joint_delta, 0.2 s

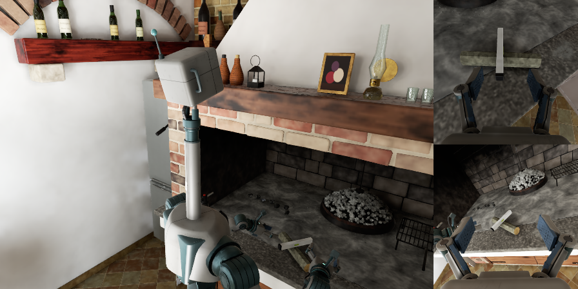R joints 0 20 12 138 -121 56 3, 459 -202 397, 82 57 -7, 51 -78 -37, 96. L joints 8 25 -15 111 -161 49 10, 570 216 194, 86 -23 -46, -26 -97 0, 70. Torso joints 569. Base. Camera -396 -807 1177, 48 82 -32, 86 -50 0

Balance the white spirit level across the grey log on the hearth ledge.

R500500500499500500499500 L499502502511500514503500 B500500500
